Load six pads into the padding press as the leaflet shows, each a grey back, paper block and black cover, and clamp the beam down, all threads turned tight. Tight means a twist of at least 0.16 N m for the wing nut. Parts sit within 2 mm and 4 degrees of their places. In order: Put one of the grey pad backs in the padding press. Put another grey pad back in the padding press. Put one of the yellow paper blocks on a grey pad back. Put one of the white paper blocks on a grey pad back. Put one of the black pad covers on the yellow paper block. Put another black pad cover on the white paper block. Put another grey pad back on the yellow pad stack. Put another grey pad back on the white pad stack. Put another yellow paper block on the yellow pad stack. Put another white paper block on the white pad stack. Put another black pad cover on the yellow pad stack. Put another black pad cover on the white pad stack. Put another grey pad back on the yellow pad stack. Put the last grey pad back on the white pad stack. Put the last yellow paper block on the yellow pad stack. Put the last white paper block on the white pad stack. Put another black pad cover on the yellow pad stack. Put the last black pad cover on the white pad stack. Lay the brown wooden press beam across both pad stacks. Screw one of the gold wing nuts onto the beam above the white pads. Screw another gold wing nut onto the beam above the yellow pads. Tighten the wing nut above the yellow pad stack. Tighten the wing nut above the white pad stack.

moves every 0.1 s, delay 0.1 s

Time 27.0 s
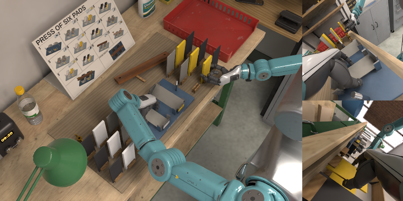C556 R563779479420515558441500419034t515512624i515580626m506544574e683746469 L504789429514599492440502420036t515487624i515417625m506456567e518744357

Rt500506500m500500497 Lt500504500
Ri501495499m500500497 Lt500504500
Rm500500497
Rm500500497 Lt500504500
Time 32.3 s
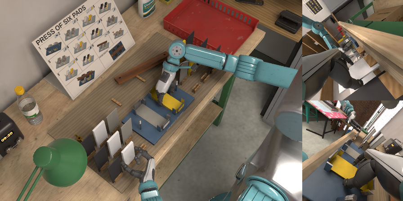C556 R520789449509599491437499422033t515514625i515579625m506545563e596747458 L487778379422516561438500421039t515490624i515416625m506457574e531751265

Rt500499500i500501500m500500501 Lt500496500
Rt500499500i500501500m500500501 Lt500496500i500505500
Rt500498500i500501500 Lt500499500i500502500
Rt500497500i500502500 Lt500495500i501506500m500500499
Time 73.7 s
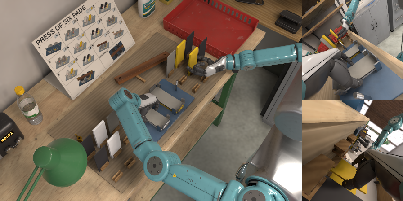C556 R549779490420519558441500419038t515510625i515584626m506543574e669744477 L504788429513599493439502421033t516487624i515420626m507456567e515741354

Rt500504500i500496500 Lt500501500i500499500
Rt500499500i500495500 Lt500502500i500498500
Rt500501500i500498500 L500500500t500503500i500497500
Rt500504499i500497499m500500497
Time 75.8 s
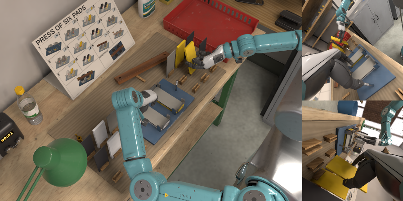C556 R546765485429547552441500420033t515514624i515579626m506545563e665733482 L500765419491599507440500420039t516490624i515416626m507456574e505739333

R491490488488501485500 L487500473512500514500
R490490487488500485500 L487500473512500515500
R488492485487500485500 L487501473512500515500
R486495483487501485500 L487501474512501514500
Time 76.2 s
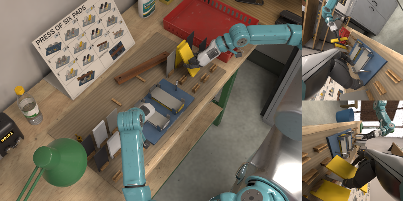C556 R543762479443570543440500420033t515514624i515579626m506545563e654732484 L494764407469592523440500420039t516490624i515416626m507456574e504743313

R483498482488501485500 L487502476512501514500
R481501480488500485500 L488505478512500515500
R481502479488500485500 L489508481512500515500
R481503478488500485500 L490511484512500514500
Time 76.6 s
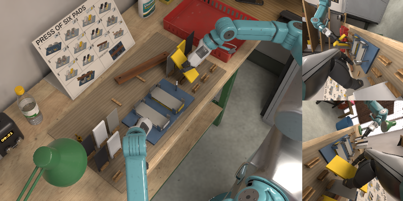C556 R538762470461587529440500420033t515514624i515579626m506545563e638731485 L488765397450578538440500420039t516490624i515416626m507456574e508745294

R480503478488500485500 L491513486512500514500
R479503478488500485500 L492515488512500515500
R479505478488500485500 L492516490512500515500
R479508479487500485500 L492516490513500515500
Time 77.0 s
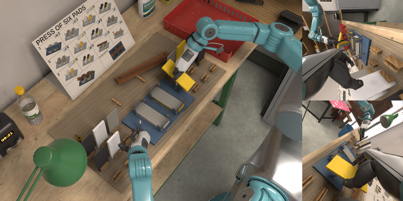C556 R530763460483598513440500420033t515514624i515579626m506545563e620730480 L484769391435558549440500420039t516490624i515416626m507456574e514746280

R479515482487501486500 L492516490513500515500
R478526486488501487500 L492516490512500515500
R481530490490500489500 L492515491511500514500
R486526494492500493500 L493512493509500511500
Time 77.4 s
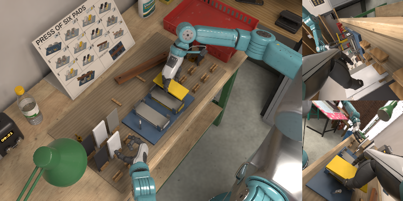C556 R523770451505600495439499420033t515514624i515579626m506545563e602730471 L480775387425532557440500420039t516490624i515416626m507456574e521749273

R492516497496500496500 L496508495506500507500
L498504498503500504500
R500501501500501500500
R500500501
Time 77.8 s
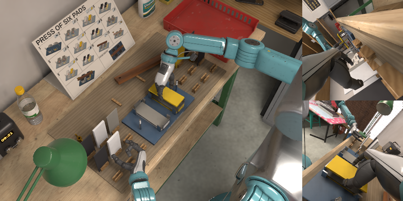C556 R519777449513598488440498420033t515514624i515579626m506545563e594732463 L478778385422518560439500420039t516490624i515416626m507456574e524751272

hold
hold
R500502500501501500500 L497501503500500499500
R501504500501502500500 L494501506500501498500
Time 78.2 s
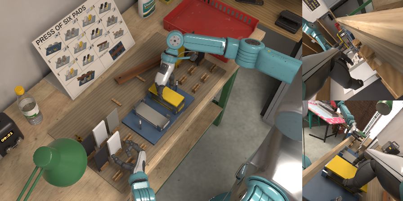C556 R519777449513598488439498421033t515514624i515579626m506545563e594732463 L478778385422517560439500420039t516490624i515416626m507456574e524752272

R501509500500502500500e504501503 L492501508
R501512500e501502501 L490501507499501499500
R500513500 L491501507
R500514500 L493500505
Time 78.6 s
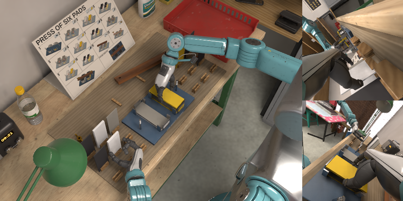C556 R519781449512598488437498422033t515514624i515579626m506545563e595733464 L475779388423519561438501421039t516490624i515416626m507456574e519749275

R500512500 L497500503
R500509500 L499499501
R500505500 Lt499500500
hold
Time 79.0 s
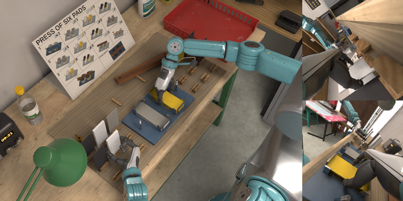C556 R519786449512598488437498422033t515514624i515579626m506545563e595735463 L473779389423519561438501421039t516490624i515416626m507456574e518747276

hold
Rt500506499i500494499 Lt500495500i500505500
Rt500499500i500499500
Ri500501500 Lt500495500i500505500
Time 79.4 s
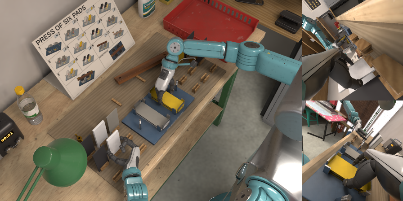C556 R519786449512598488437498422034t515513624i515579626m506545563e595735463 L473779389423519561438501421036t515488624i515419626m507456574e517747276

Rt500499500i500502500 Lt500500501i500501500
Rt500498500i500502500 Lt500496500i500505500m500500499
Rt500497500i500503500 Lt501491499i501509499m500500497
Lt501489499i501510499
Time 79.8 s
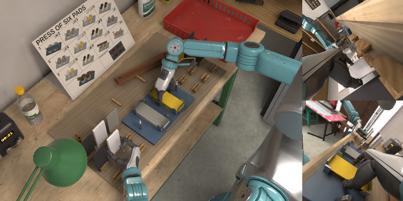C556 R519786449512598488437498422037t515511624i515581626m506545563e595735463 L473779389423519561438501421034t515487625i515421626m507456573e517747276

Rt500499500i500502500m500499504 Lm500500497
Rm500498507 Lt501488499i501511499m500500497
Rm500498508 Lm500500497
Rm500500506 Lm500500497
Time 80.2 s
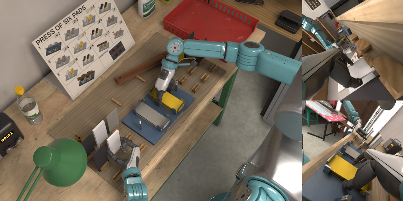C556 R519786449512598488437498422039t515509624i515584626m506543569e595735463 L473778389423519561438501421033t515486625i515421626m507456569e517747276

hold
Rm500500502 Lm500500497
R500499500 L500499500
R500492500m500500501 L500492500m500500497
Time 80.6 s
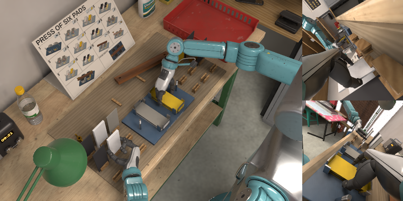C556 R519786449512598488437498422039t515509624i515584626m506543574e595735463 L473778389423519561438501421033t515486625i515421626m507456566e517747276

R500481500501500500500 L500483501500500499500
R504466502503499502500 L502475502497500497500
R509457504505499505500 L504472504494500494500t500488499m500499499
R517460509508498509500 L507478507491500489500
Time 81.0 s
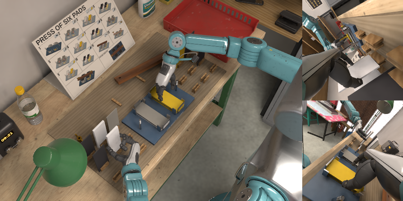C556 R520776450510599491438499422039t515509624i515584626m506544574e597732465 L473771390424524560438500421033t516486625i515421626m507456563e516744276

R523469514511498512500 L509485509489500486500
R528482521512499514500e548495527 L510489510488499485500
R530492525512499514500 L510489510487499485500e489494518
R531498527512499514500 L509489510487500485500e489497520
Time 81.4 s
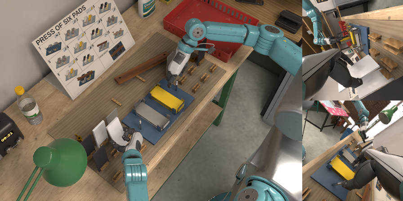C556 R529765458491599507439500421039t515509624i515584626m506544574e612729477 L477766394430547554439501421033t515486625i515421626m507455563e511737279

R531499528512500515500 L509489511488500486500e489496523
R530499528512500515500 L510491512488500485500
R530499528512500515500 L511492513487500485500
R530501528512500514500 L512494515487500485500
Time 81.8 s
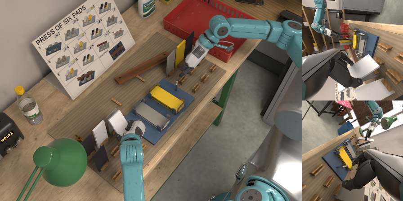C556 R541764471469592523439500420039t515509624i515584626m506544574e635730484 L482762398444570544439501420033t515486625i515421626m507455563e506735288

R530501528512500514500 L514496518487500485500
R527504526512500514500 L516499521488500485500
R524507523512499515500 L517501523488500486500
R521509519512499515500 L517503523487499486500
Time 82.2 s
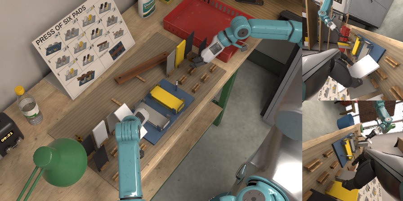C556 R552764483450578538439500421039t515509624i515584626m506544574e657730484 L488762406462588530439501421033t515486625i515421626m507455563e502734303

R518512516512500515500 L518503524487499485500
R515515514512500515500 L518503524488500485500
R513515513512500514500 L517504523489500486500
R511513511510500512500 L514505520490500488500
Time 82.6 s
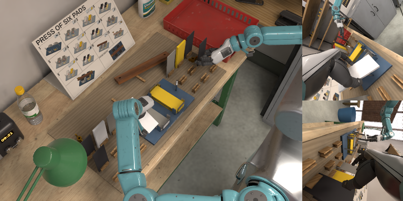C556 R558769491435558549440500420039t515509624i515584626m506544574e672729481 L496764415483598513440500420033t515486625i515421626m507455563e501732322

R509511508508500510500 L511506516492500490500
R507510507508500509500 L509505515493500491500
R507510507508500509500 L507510515493500491500
R507510508508500509500 L506516515494500491500
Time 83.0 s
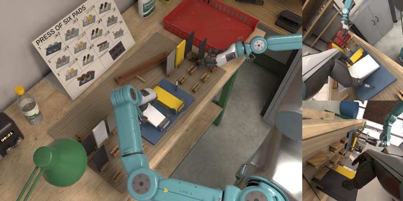C556 R561773494427541555440500420039t515509624i515584626m506544574e677731478 L501766422499600502439500420033t515486625i515421626m507455563e503731336

R508510509508500509500 L505520514494500492500
R508510509508500509500 L505520513494499492500
R509510509508500509500 L504519512495499493500
R508508508507501508500e500541472 L502515509497500495500
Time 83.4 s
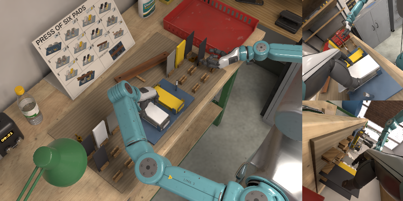C556 R564776498422525558440500420039t515509624i515584626m506544574e681747470 L504774428512599493440502420033t515486625i515421626m507455563e508732348

R504505504
L500502501
L499500500
R500500500
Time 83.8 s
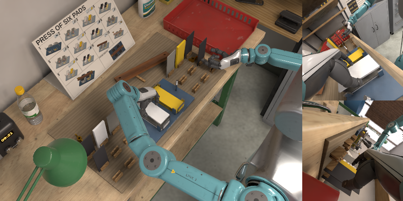C556 R566778500422518560439500421039t515509624i515584626m506544574e682757463 L504777429515598491440502420033t515486625i515421626m507455563e511732354

Lt501490499i501510499
R498501503500499500500 L500501500500498501500t500491499i500509499
R494501506499498499500 L501503499501497501500t500492499i500508499
R491501508498498498500e488502506 L501508499501498501500t500493499i500507499
R490501509e487503506 L500511500t500493499m500500501
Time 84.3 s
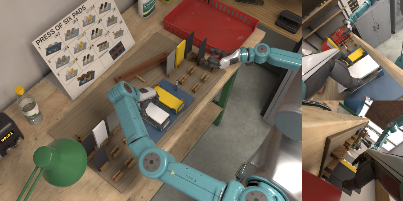C556 R565778501421518559440500420039t515509624i515584626m506544574e680758463 L504778429514599492442502419033t515486625i515421626m507455563e511733352

R491502508499499499500e488504505 L500513500t500494499i501506499
R492501507e490503504 L500514500m500500502
R495500504 L500512500
L500510500m500501502
